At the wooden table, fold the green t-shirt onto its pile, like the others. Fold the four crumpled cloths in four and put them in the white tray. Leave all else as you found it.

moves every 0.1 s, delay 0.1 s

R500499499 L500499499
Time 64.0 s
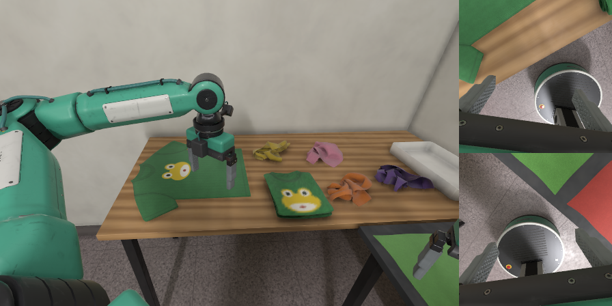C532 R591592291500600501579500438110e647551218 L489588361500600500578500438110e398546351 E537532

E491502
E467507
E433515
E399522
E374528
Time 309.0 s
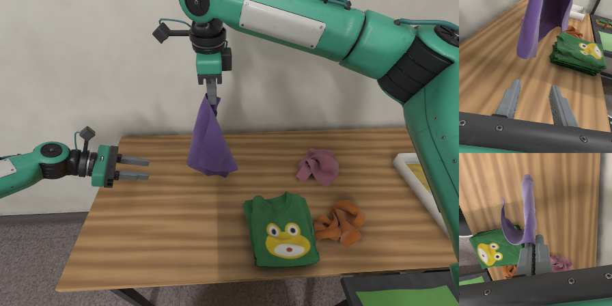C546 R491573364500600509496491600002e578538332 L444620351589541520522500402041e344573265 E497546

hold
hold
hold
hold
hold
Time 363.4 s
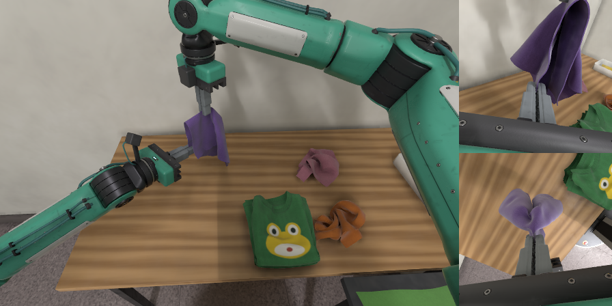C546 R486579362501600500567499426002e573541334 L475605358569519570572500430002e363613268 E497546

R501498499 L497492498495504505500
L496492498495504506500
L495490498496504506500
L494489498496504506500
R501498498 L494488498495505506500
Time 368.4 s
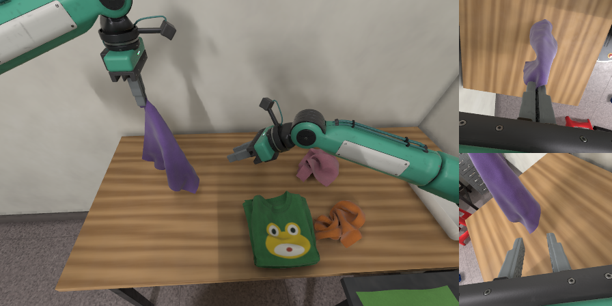C546 R502613356421557521537519591032e628591302 L449573362500600500504500400002e377543309 E497546

R497511498511489507500
R498509498511489507500
R498505499511490507500
R499503499510491507500
R499501498507494504500
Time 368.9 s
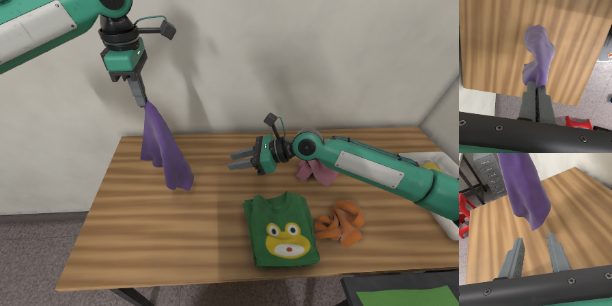C546 R501618356411544514518504598032e628600298 L449573362500600500504500400002e376543309 E497546

hold
hold
hold
hold
hold
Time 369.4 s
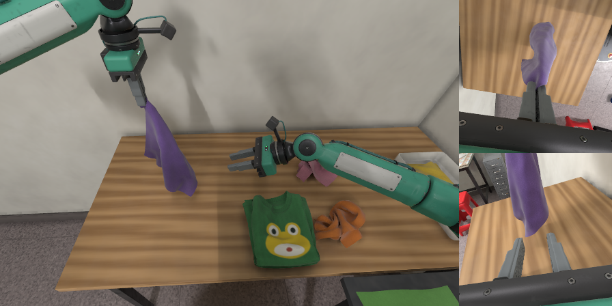C546 R501619356410541513514500599032e628601297 L449573362500600500504500400002e377543309 E497546

R499500499 L499499499
R499500499500499500500
hold
R500499499500500500500
hold
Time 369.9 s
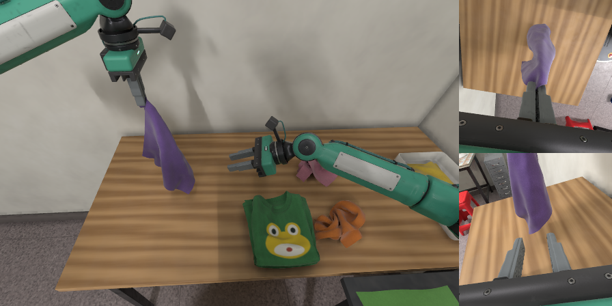C546 R501619356410541512513500599032e628601297 L449573362500600500504500400002e376543309 E497546

hold
hold
hold
hold
hold
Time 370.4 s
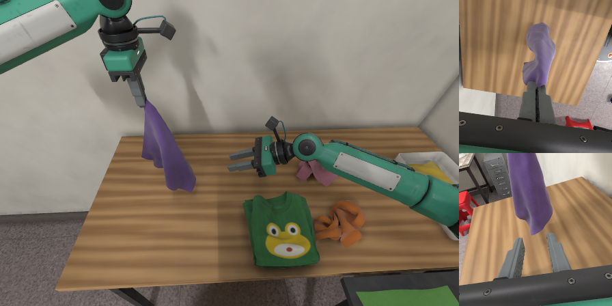C546 R501619356410541512514500599032e628601297 L449573362500600500504500400002e376543309 E497546

hold
hold
hold
hold
hold
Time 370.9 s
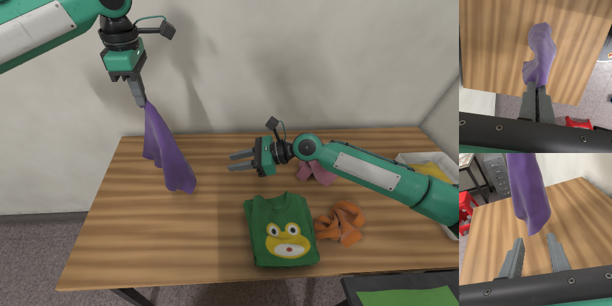C546 R501619356410541512514500599032e628601297 L449573362500600500504500400002e376543309 E497546

hold
hold
hold
hold
R499499498500502500500 L500499499500493500500e499489497
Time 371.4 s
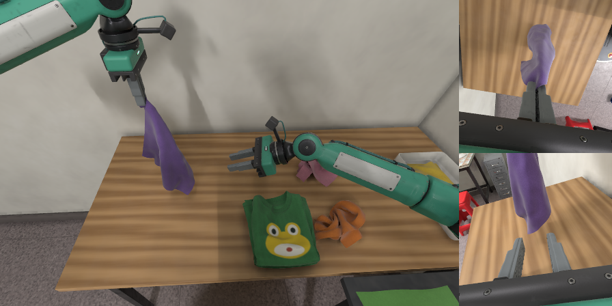C546 R501619356410541512514500599032e628601297 L449573362500600500504500400002e376543309 E497546

R498499498500504500500 L499499499500485500500e499485496
R497499496500505500500 L499498498500481500500
R496500495500506500500 L499499498500480500500
R495500495500506500500 L498499499500480500500e500497499
R494500494501505500500e500497502 L497498499500481500500
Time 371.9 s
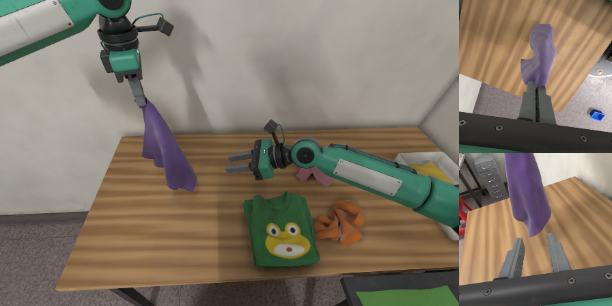C546 R499619355411541520523500597032e629600297 L448573362500600500535500406002e376538307 E497546

R493501492501505500500e499497503 L497497499500481500500
R491500491500505501500 L498497498500480500500
R490501491500505501500 L498498498500480500500
R490500490500505500500 L497498499500481500500
R490500490500505500500 L496498499500481500500
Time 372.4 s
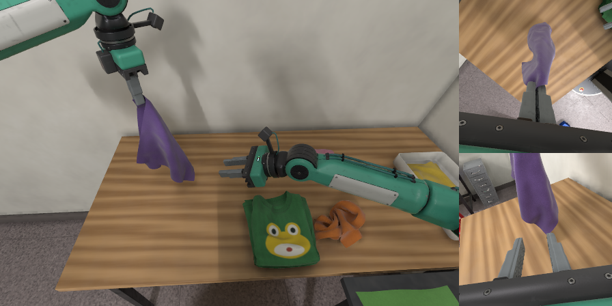C546 R495620351413540529531500595032e627602297 L447572362500600500566500425002e375537306 E497546

R489501489500505500500 L497497499500480500500
R488502489501505500500 L497497498500480500500
R488502489501506500500 L497498498500481500500e499495498
R488501489500506501500 L497498499500481500500
R488501488500505501500 L498497499500481500500
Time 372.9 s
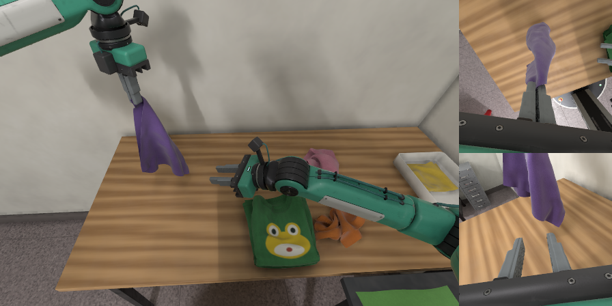C546 R489622346416540537540500591032e621614294 L445572362500600500588500452002e374535305 E497546

R488501488500505500500 L498498499500481500500
R487501488500505500500 L498498499500480500500
R487501488501505500500 L497498499500480500500
R488501489501506500500 L497498498500481500500
R489501489500506500500 L498497498500481500500
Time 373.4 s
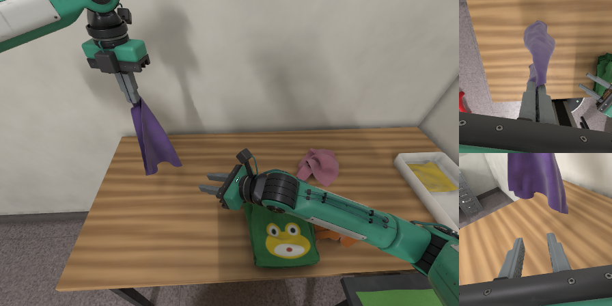C546 R482622340420539545549500587032e612626290 L444571362500600500599500486002e373534304 E497546

R489501489500505501500 L498497498500481500500e500495498
R490501490500505501500 L498497499500481500500
R490502490501505500500 L497498499500480500500
R491501491501505500500 L497498499500480500500
R492501492500505500500 L497498499500481500500
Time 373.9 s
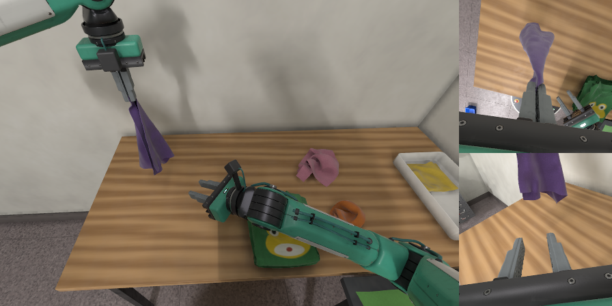C546 R477623336424539552557500582032e602635285 L443570362501600500598499521002e373532303 E497546

R493500492500506500500 L498498499500481500500
R493500492500506500500 L499498499500481500500
R495500494500505500500 L499498498500481500500
R496500496500505500500 L499498498500481500500e501495499
R497500497501505501500 L500498499500480500500
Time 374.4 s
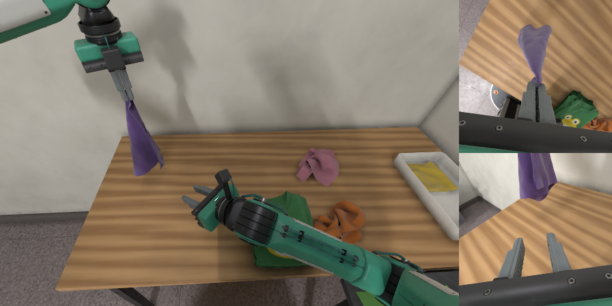C546 R474624333429539559564500577032e594642280 L442570362501600500585499553002e372531302 E497546

R499500497501505501500 L500498499500482500500
L501499499500488500500
R501499499500502500500
L501499499
hold
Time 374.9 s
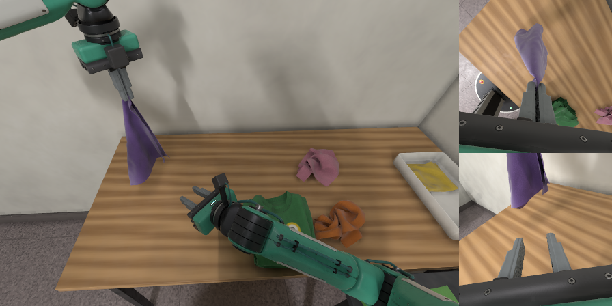C546 R473624333432538563568500573032e591644277 L441569362501600500574499568002e372530302 E497546

hold
hold
hold
L502499499
hold
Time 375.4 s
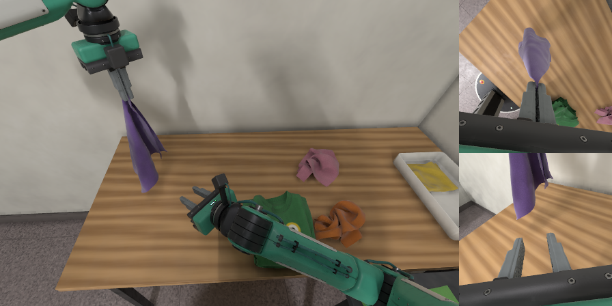C546 R473624333432538563568500573032e591644277 L441569362501600500574499567002e372530302 E497546

hold
hold
hold
hold
hold
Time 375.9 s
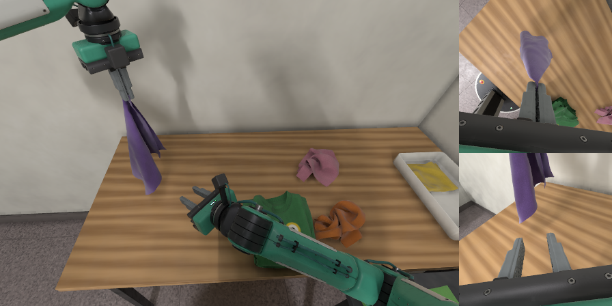C546 R473624333432538563568500573032e591644277 L442569362501600500574499567002e372530302 E497546

hold
hold
hold
hold
hold
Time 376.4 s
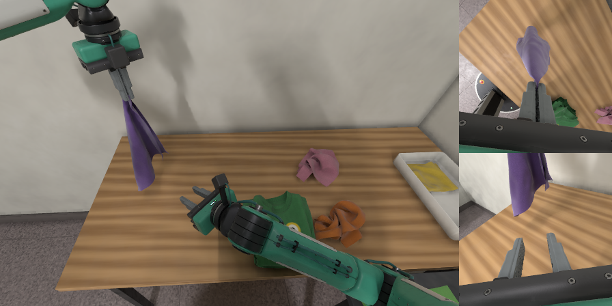C546 R473624333432538563568500573032e591644277 L442569362501600500574499567002e372530302 E497546

hold
hold
hold
hold
hold
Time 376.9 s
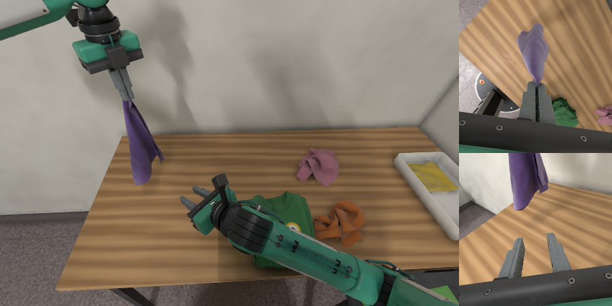C546 R473624333432538563568500573032e591644277 L442569362501600500574499567002e372530302 E497546

hold
hold
hold
hold
hold
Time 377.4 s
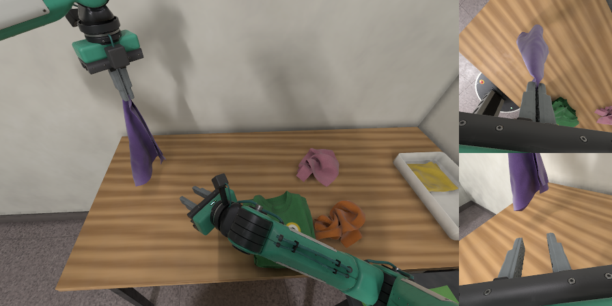C546 R473624333432538563568500573032e591644277 L442569362501600500574499567002e372530302 E497546

hold
hold
hold
hold
hold
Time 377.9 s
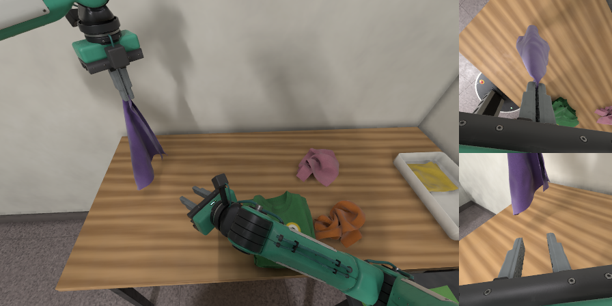C546 R473624333432538563568500573032e591644277 L442569362501600500574499567002e372530302 E497546

hold
hold
hold
hold
hold
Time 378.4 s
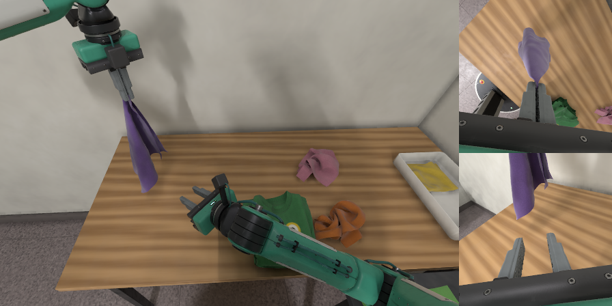C546 R473624333432538563568500573032e591644277 L442569362501600500574499567002e372530302 E497546

hold
hold
hold
hold
R499498502500495501500e509490512
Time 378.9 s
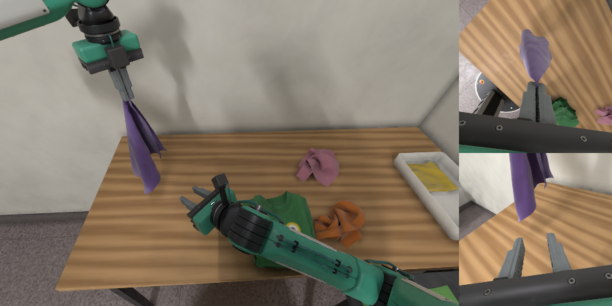C546 R473624333432538563568500573032e591644277 L442569362501600500574499567002e372530302 E497546

R498497506500491501500
R498496514501490501500 L501499499
R497495519501490501500
R495493524501489501500
R494492527500489501500
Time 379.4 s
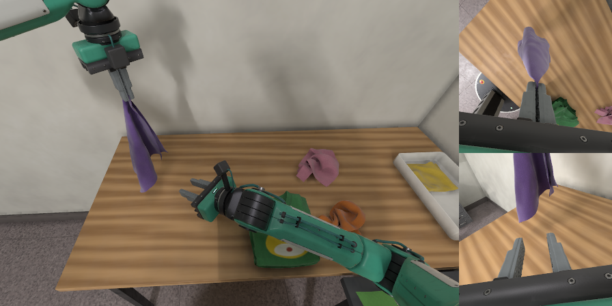C546 R471622341422536551555500584032e598634289 L442570362501600500574499567002e372530302 E497546

R492492530500489502500
R492492532501490502497
R491491532501490501500
R491492531501490501500
R490492528501489501500
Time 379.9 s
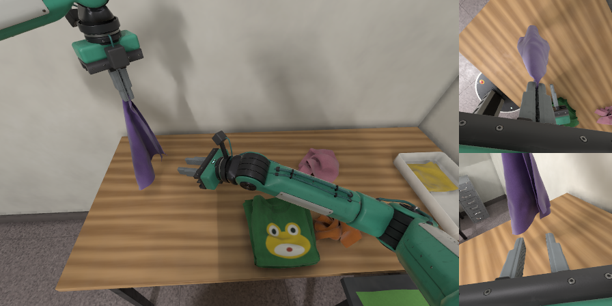C546 R466618357413534536538500592029e601616307 L442569362501600500574499567002e372530302 E497546

R490494525500489501500
R490495520500490502500e495451531
R490496516500491502500
R489498511501494501500
R486500507e483494510
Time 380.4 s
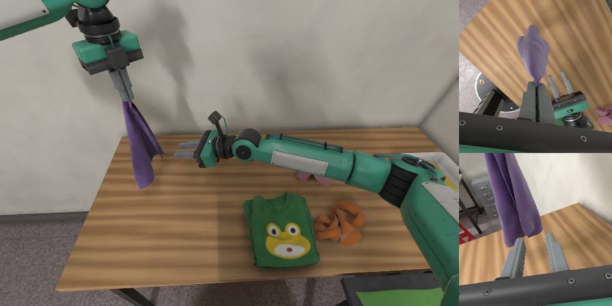C546 R461617368407531521522500597029e598597321 L442570362501600500574499567002e372530301 E497546

R482503504
R479504504
R479506502
R481505502
R486503501
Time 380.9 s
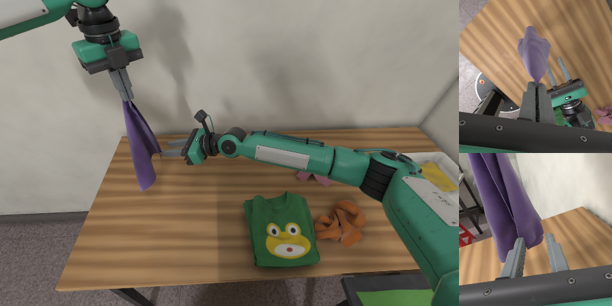C546 R450619371407531521522500598029e587598324 L442569362501600500574499567002e372530301 E497546

R491502500
R496501499
hold
hold
hold
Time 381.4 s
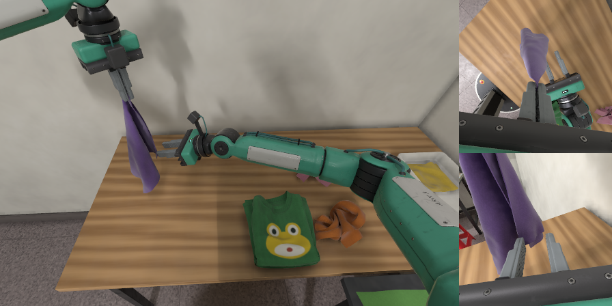C546 R448620371407531521522500598029e585598324 L442569362501600500574499567002e372530301 E497546

hold
hold
R501498498
hold
R501498498
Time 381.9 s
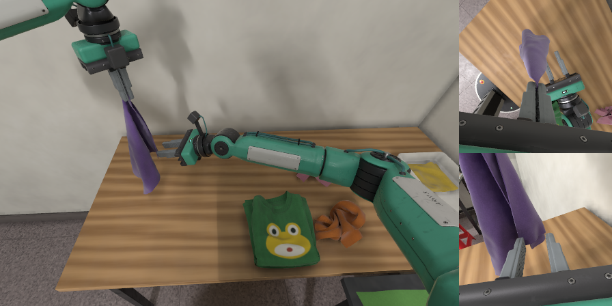C546 R448620371407531521522500598029e585598324 L442569362501600500574499567002e372530301 E497546

hold
hold
hold
hold
hold
